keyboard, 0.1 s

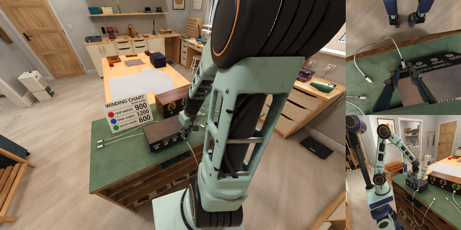R 77 559 415, -5 100 8, -89 -1 -45, 28. Camera 1558, 0 70 71, 100 0 0

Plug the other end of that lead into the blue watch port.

> d1 r24 w2 k1
